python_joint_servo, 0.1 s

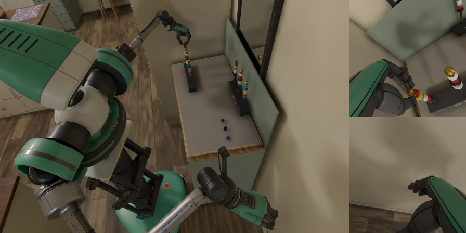R joints 70 41 -57 95 -131 83 -136, 578 -173 1158, 0 0 -100, 100 0 0, 96, tips 15 -12 123, 21 106 124, 4 106 125, -13 107 122, -28 104 102. L joints -34 54 73 63 72 -72 -38, 167 803 1041, -1 -1 -100, -90 -43 1, 14, tips 14 -33 124, 24 -63 125, 6 -62 125, -10 -42 56, -22 -42 51. Torso joints 394. Base. Camera 505 -377 1865, -25 57 -78, 96 22 -14
right.servo_j([1.223, 0.723, -0.996, 1.662, -2.280, 1.451, -2.377])
right.gripper.move(0.096)
right.move_thumb(0.015, -0.012, 0.123)
right.move_index(0.021, 0.106, 0.124)
right.move_middle(0.004, 0.106, 0.125)
right.move_ring(-0.013, 0.107, 0.122)
right.move_little(-0.028, 0.104, 0.102)
left.servo_j([-0.601, 0.946, 1.269, 1.096, 1.251, -1.255, -0.663])
left.gripper.move(0.014)
left.move_thumb(0.014, -0.033, 0.124)
left.move_index(0.024, -0.063, 0.125)
left.move_middle(0.006, -0.062, 0.125)
left.move_ring(-0.010, -0.042, 0.056)
left.move_little(-0.022, -0.042, 0.051)
torso.move(0.394)
base.move(0.000, 0.000, 0.000)

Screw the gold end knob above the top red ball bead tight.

right.servo_j([1.225, 0.722, -0.996, 1.660, -2.280, 1.452, -2.378])
left.servo_j([-0.632, 0.847, 1.237, 1.350, 0.922, -1.177, -0.019])
left.gripper.move(0.017)
left.move_thumb(0.015, -0.032, 0.124)
left.move_middle(0.006, -0.063, 0.124)
left.move_little(-0.021, -0.041, 0.051)
torso.move(0.393)
base.move(0.000, 0.000, 0.001)
